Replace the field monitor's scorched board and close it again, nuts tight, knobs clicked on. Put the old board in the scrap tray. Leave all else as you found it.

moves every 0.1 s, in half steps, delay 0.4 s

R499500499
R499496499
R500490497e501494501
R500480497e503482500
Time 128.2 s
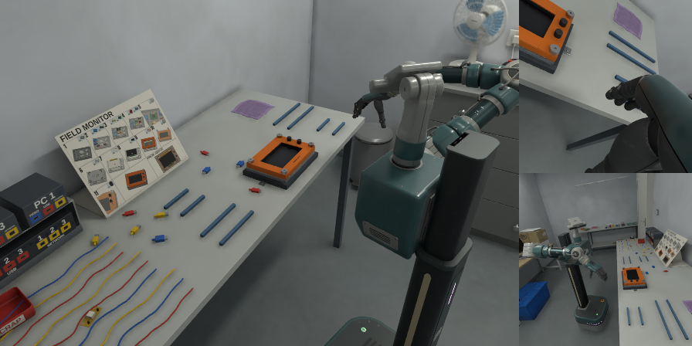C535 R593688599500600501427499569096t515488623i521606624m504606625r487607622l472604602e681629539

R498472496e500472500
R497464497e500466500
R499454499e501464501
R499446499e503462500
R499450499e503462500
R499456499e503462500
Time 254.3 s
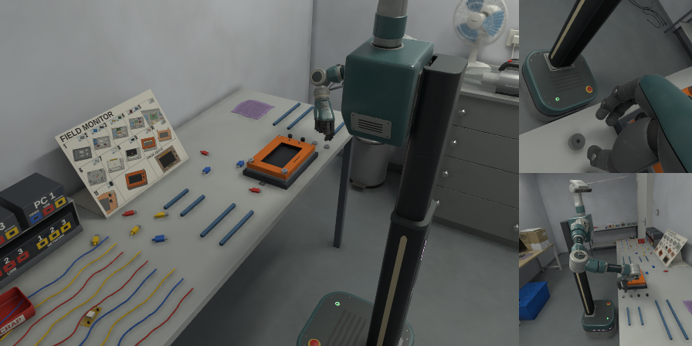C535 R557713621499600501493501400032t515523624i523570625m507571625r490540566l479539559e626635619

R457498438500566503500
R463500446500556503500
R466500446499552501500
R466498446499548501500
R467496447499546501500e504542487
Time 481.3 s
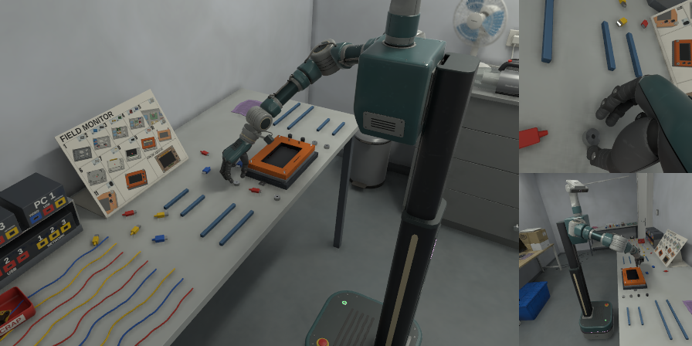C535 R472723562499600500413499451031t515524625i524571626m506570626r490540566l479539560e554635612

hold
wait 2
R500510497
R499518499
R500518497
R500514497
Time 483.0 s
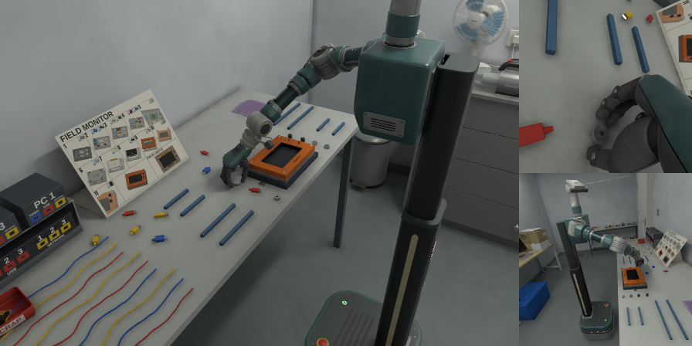C535 R472729562499600500413499451031t515523625i524570626m506569626r490540566l479539560e553638610

Rt500507499i500494499m500494499
Rt500504498i500498499m500499499
Rt500511496i499496498m500497498r500500499l500500499
Rt501518494i499493497m500494497r500500497l501500497
Rt502520493i498490497m500491496
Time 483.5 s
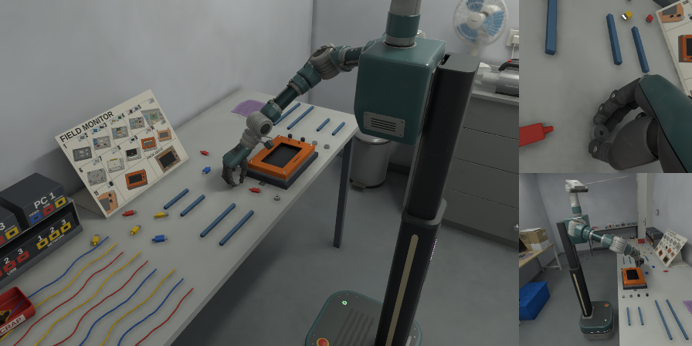C535 R472728562499600500413499451015t515530626i524561626m506561626r490540566l479539560e553638610

Rt502519494r500500497l501500497
Rr500500497l501500497
Rr500500497
Rr500500497l500500498
hold
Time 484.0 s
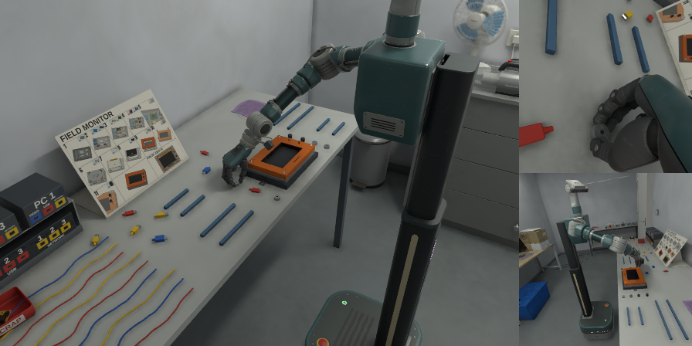C535 R472729562499600500413499451013t516533624i524561625m506561625r490540563l479539557e553638610

R503494497r500501497l500500498
R503462497501508501500
R501426499501518501500
R509406508500528500500r500501498l500501499e531472531
R519410521500532500500e537470534
R537442545500534500500
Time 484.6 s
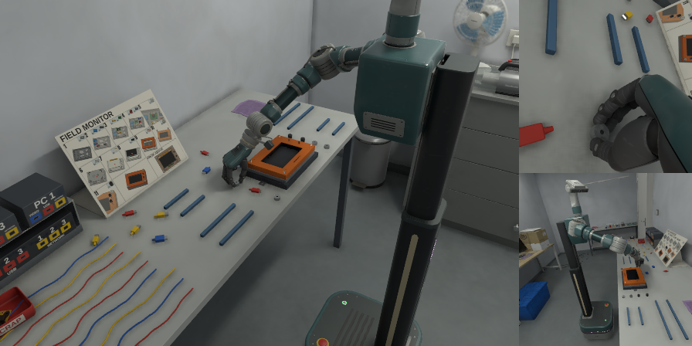C535 R472728562499600500413499451013t516533624i524561626m507561625r490541558l479539553e554637611

R552480562500532500500r499502499l500501499
R552508562499526499500
R540520545499522499500
R522518526501514499500
R512512511501506499500
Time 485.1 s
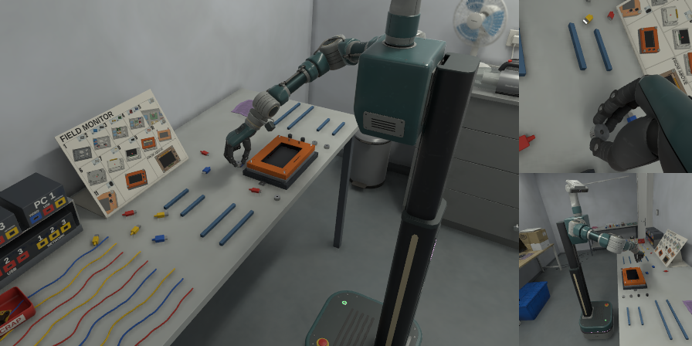C535 R479709571499600501402499479013t516533624i524561626m507561625r490542556l478540551e568633621

hold
hold
hold
hold
hold
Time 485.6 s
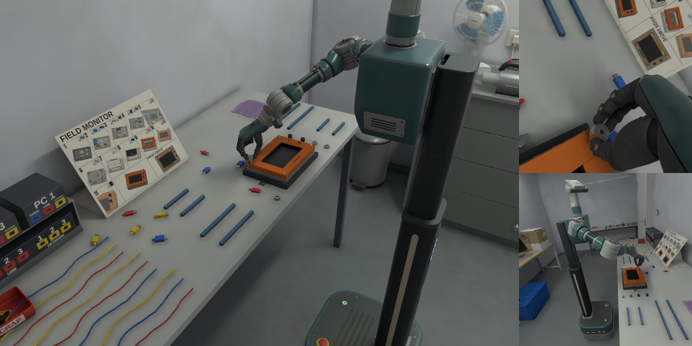C535 R485712579499600500401499490013t516533624i524561626m507561625r490543556l478541551e575635623

R499498499
hold
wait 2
R503502497
R503504497
R503504497
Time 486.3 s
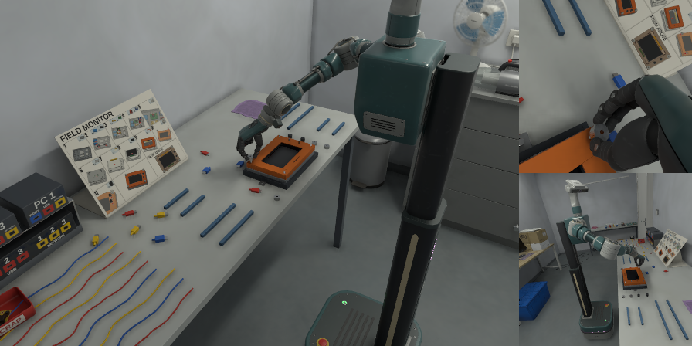C535 R485712579499600500401500489013t516533624i524561626m507561625r490543556l478541551e575635623

R503504497i498489496l500501500
R503506497
R501506499
R500506497
R501506496
hold
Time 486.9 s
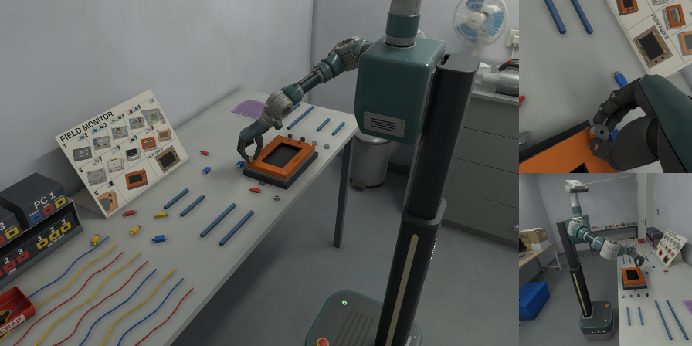C535 R485713579499600500401499489013t516533624i524561625m507561625r490543556l478542551e576636622

hold
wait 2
R503500497500544500500e500528489
R501500496500588500500
R501500496500608500500e476568458
R501500496500612500500
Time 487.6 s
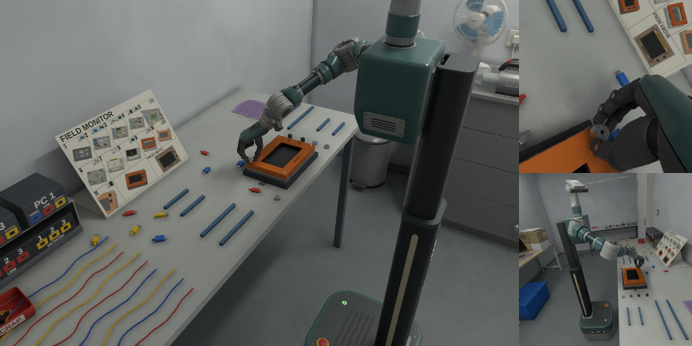C535 R485715579499600500401499489013t516533624i524561625m507561625r490543556l478542551e575637622

R498500496500614500500e443558438
R498500496500616500500
R500500497501614499500e432546423
R500500497501614499500
R500500497501608499500
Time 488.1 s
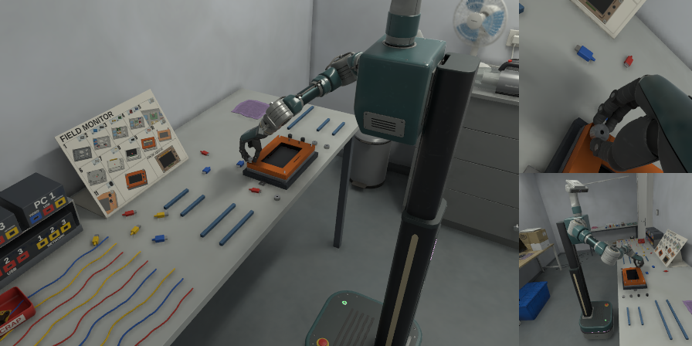C535 R485715579500600499431500572013t515533624i524561625m507561625r490543556l478542551e568652611

R501500496500600500500e439502443
R500502497500598500500t501510498i499495499m500496499e424452473
R500500497500606500500t499500500i500499500m500499500e419428482
R500498497501562499500t500499500i500501500m500501500e447442495
R500500497499476499500t500499500i500501500m500502500
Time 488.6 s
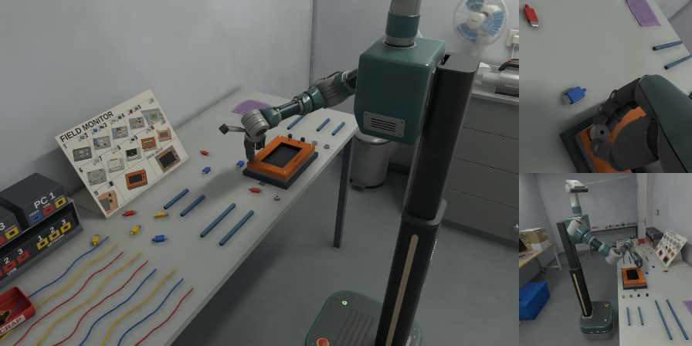C535 R485715578500600499522501598013t515533624i524561625m507561625r490543556l478542551e553661592

R501500499499412499500t500498500i500502500m500502500e520466552
R503498500500390500500t500497500i500502500m500502500
R501498499500388500500t500496500i499504500m500504500r500498504l501499503
R503500497500388500500i499503500m500503500r500499503l500499503e545456566
R503498497501388501500r500498507l501498505
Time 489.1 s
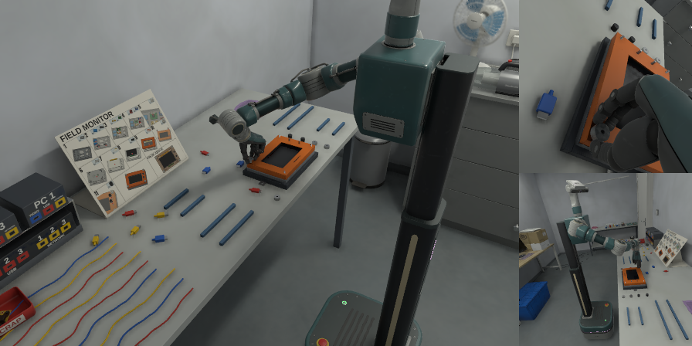C535 R485715578500600499546501589017t515531625i524563626m507563625r490543556l478542551e544648596

R503498497500388500500r500500504l500500503e553448563
R501498499500388500500r500500504l501499505
R500496500500388500500r500500502l501499503e556446552
R501498499500388500500t500507500i500494500m500494500r500499503l501499503
R500498497499388501500e531436531
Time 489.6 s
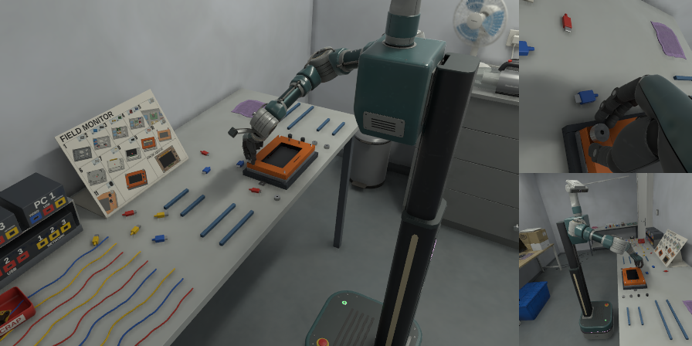C535 R486715578500600500448500585025t515527625i523567626m507567626r490541561l478540555e556636612

R500498500499412501500t500507500i500494500m500497500
R500496500499456501500t500506499i500499499m500500499
Ri499495498m500496498
Rt501512496i499491497m499493497r500500498l500500498
Rt502517493i498488496m499489496r500500497l501500497
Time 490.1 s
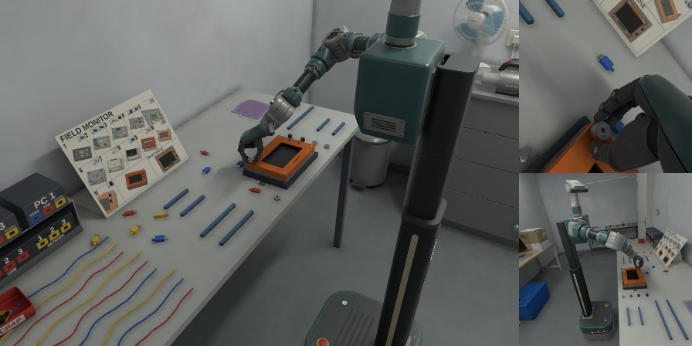C535 R485715579500600501400500501016t515532625i524564626m507564626r490541566l479539560e565621622

Rt502518493r500500497
Rr500500497l501501497
R499496499r500500497
Rt502512496i499492498m500494498l500500498
Rr500501497l500500498
Rt502513496l500500498
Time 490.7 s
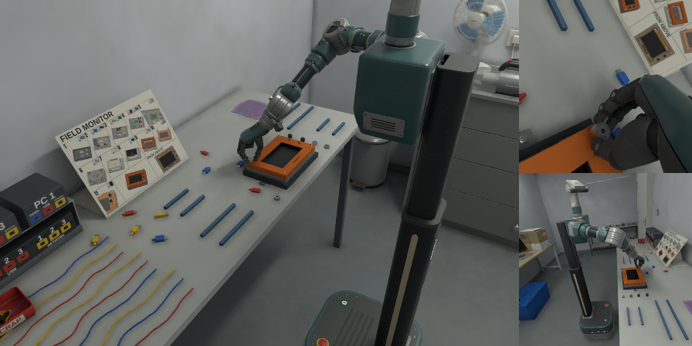C535 R485715579499600500401499490013t514534624i524562625m506562625r490541562l479539556e565620622

R500496497r500501497l500501498
R500496497500508500500
R500496497500544500500e504532496
R500496494500586500500r500501499l500501499
R500496494500608500500t502515496e475564471
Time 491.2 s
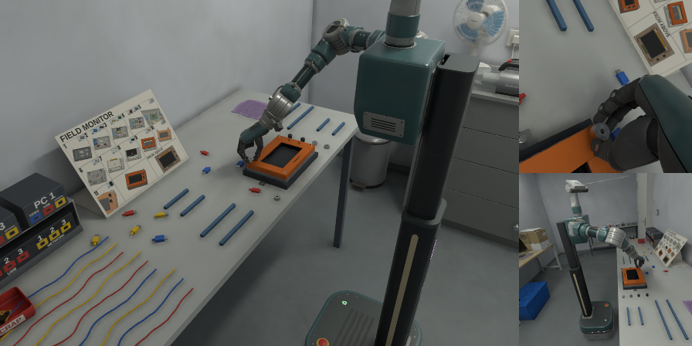C535 R485715579499600500401499490014t515533624i524562626m506562625r490541558l479540553e565620622

R500496494500614500500t503516495i498491497m500493497r500501499l500501499e453554459
R498496496501614501500t503518494i498490497m500492497
R498496496501614501500t503519494e440550441
R500496497500614500500
R500496497501614499500t503519493e445544433
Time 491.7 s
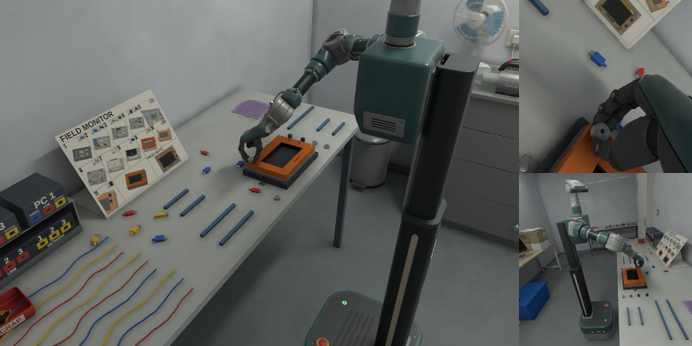C535 R485715579500600499419500558014t514533625i524562626m506562626r490543556l478542551e561633617

R500496497501614499500
R500496497501614499500t503515495i499492497m499494497
R500496497500614500500t501505499i500497499m500498499e462530435
R500496497500598500500t500499500i500501500m500501500
R501496499500520500500t500499500i499501500e487494491
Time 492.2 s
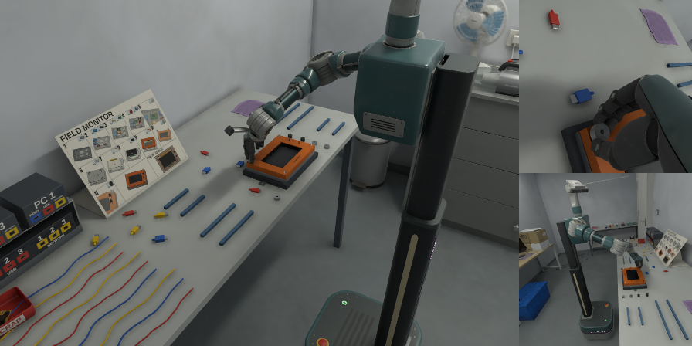C535 R485715578500600499498501600013t514533625i524562626m507562626r490543556l478542551e547646600

R503498497500436500500t500498500i499502500m500501500
R504500498500394500500t500498500i500502500m500501500
R504500498501386499500t500494500i500505500m500505500r500499501l500499501e533464561
R501500499501388499500t501496500i500504500m500503500r500499504l500500503
R501500496500388500500i500501500l500499504e543450565
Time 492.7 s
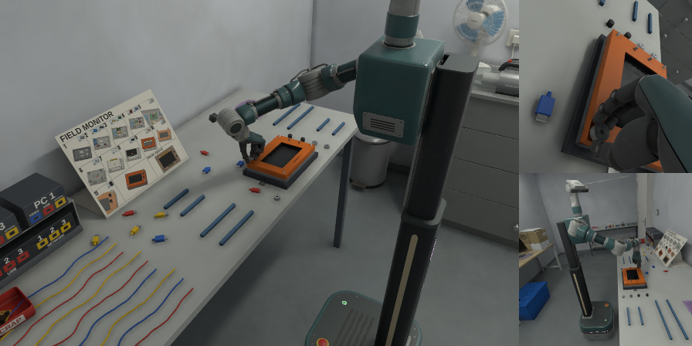C535 R485715578500600499555501584017t514531625i524564626m507564626r490543556l478542551e543648594

R503500497500388500500m500499499r500499507l501497504
R503498497500388500500r500499505l501498504
R503498497500388500500r500499505l501499503e560450556
R501498499499388501500t500504499i500496499m500497500l500500503
R501498499499388501500t500507499i500493499m500495500e540440537
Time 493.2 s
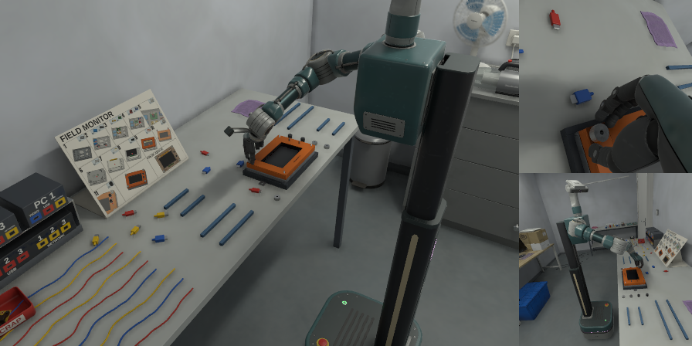C535 R485715579500600500448500585026t515527625i524567626m507567626r490541561l478540555e554637611

R501500499499396501500t500506500i500494500l500500501
R499498499499434501500i500501500m500501500
R499498499499474501500t500499500i500499500m500499500
Rt501506498i499496499m500496499r500500499
R500498500t501511496i499493498m499493497r500500497l501500497
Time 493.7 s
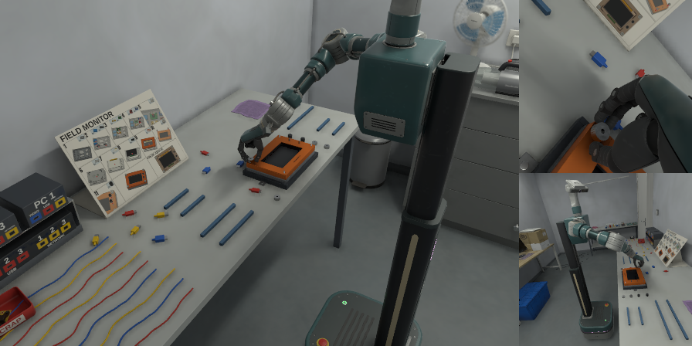C535 R485715579500600501400499510017t515531624i524563625m507564625r490540566l478539559e565623622

Rt501510497m499494498
Rt501511497i499494498r500500497
Rm500494498r500500497l501501497
hold
Rt500511497r500500497l500500498
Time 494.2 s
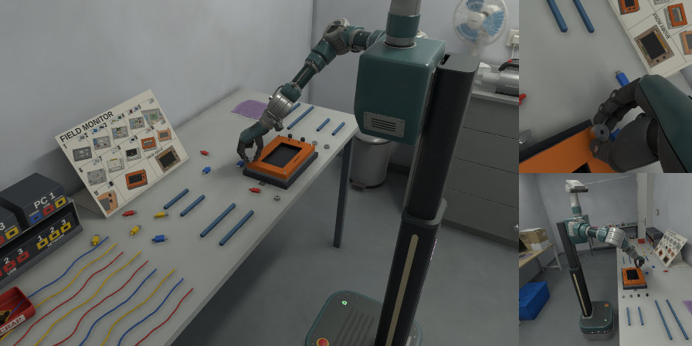C535 R485715579499600500401499489014t515533624i524561625m506563625r490540564l479539558e565620622

Rr500500497l500500498
hold
hold
R500500497501546499500r499501498l500501499e504534496
R500500497500592500500e495560485
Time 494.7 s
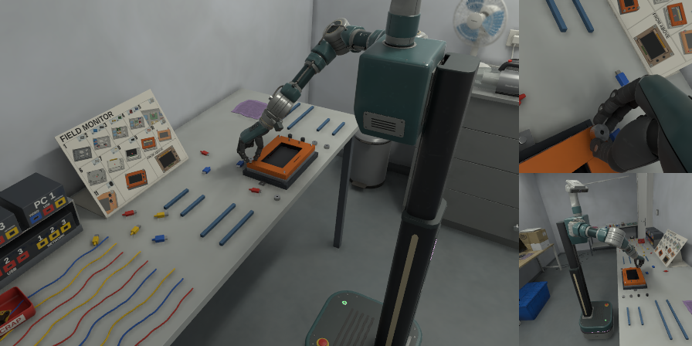C535 R485715579499600500401499490014t515533624i524561625m506562625r491540560l479540554e565620622

R501498496499612501500
R500498497500612500500t501512496i499494498m500493497r500501499l500501499e456558459
R500500497501614499500t502514495i499493498m500492497
R500500497501614499500t502516495i499492498r500502499e440548441
R500498497500612500500m499492497
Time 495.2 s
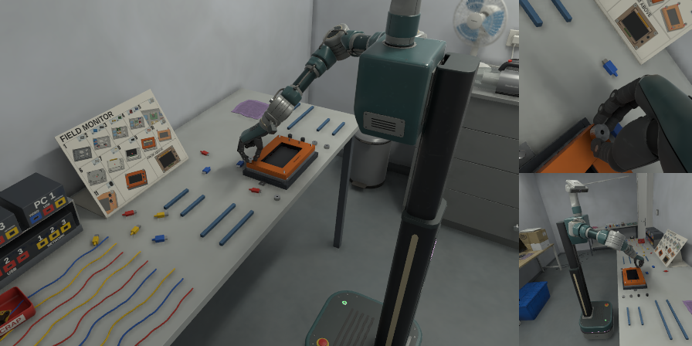C535 R485715579499600500405499531014t514533624i524561625m506563625r490541557l479541552e563630619

R500498497501612499500i498493498e447544434
R501500499501614499500
R501498499501614499500t502512496i499495498m500494497e458538434
R501498499500612500500t501504499i500498499m500498499
R503498497500596500500t500499500i501500500m500501500e470518447
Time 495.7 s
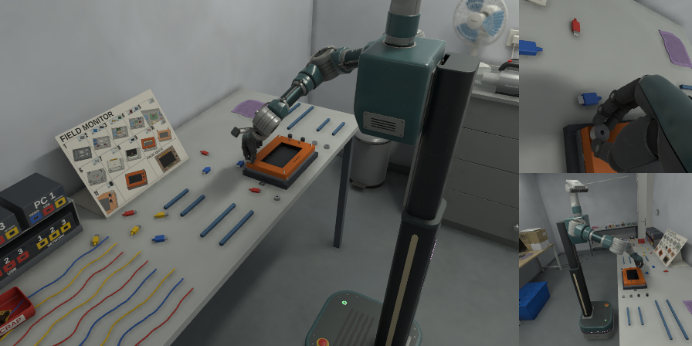C535 R485715578499600499478501597013t513533624i524560625m506562625r490543556l478542551e550643604

R503498497500520500500t501499500i500501500m500502500
R503500497500438500500t501498500i500502500m500503500
R504500498501394501500t500497500i499502500m500503500e526468557
R503498500501386501500t500496500i500503500m500503500
R501498499501386499500i500503500m500501500
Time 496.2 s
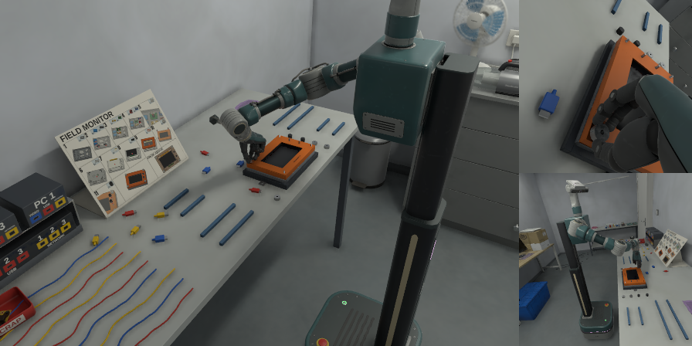C535 R485715578500600499561501580015t513532624i525562625m506564625r490543556l478542551e542650592

R501500496501388499500i500503500r500499502l500499501e545456564
R501500496500388500500t501499500i499502500r500497503l500499503
R501498499500388500500m501500500r500498506l500499503e557450562
R503498500500388500500r500499504l501498506e557446556
R501498499499388501500t501502500i500497500m500498500r500500507l501498506
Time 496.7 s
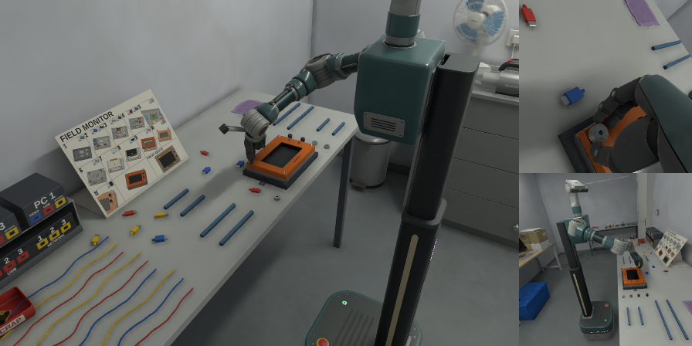C535 R485715579500600500476500597023t514528624i525565625m506567625r490543556l478542551e552640608

R501498499499388501500t501504500i500495500m500495500r500500505e540440537
R500498500500396500500t500504500i500495500l500500502
R499496499499434501500t500504500i500499500m500501500
R499496499499476501500t500503500m500502500
R501498499t500503500
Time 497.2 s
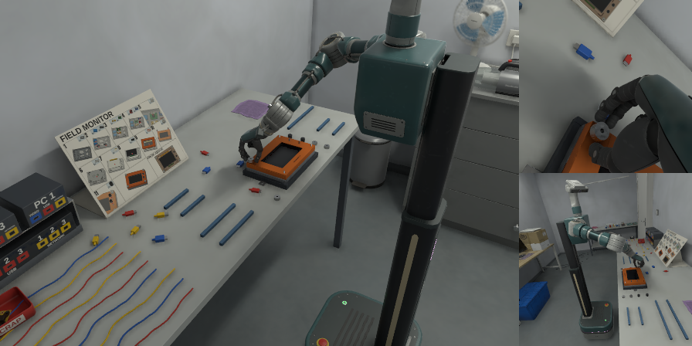C535 R486715579500600501402500519021t515529624i524565626m506565625r490540565l479539559e565626621

R500498500500500500500t501500500i499498500m500499500
R499500499t501506499i499495499m500496499r500500499l500500499
Rt501508497i499493498m500495498r500500497l501500497
Rt500507498i499496499m500497499
Rt500508497i499496498m500497499r500500497l501501497
